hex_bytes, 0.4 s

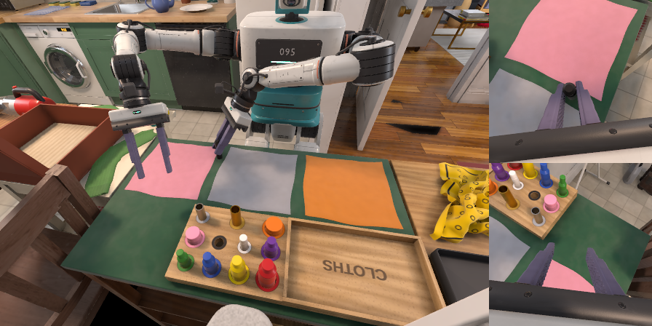R -255 420 407, 14 82 -55, -97 0 -24, 60. L -117 508 591, -51 84 -19, -35 0 94, 21. Base. Camera 553, -3 70 71, 100 5 0

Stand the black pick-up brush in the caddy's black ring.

8008008008008008008818118027E7800800800E8A800800800
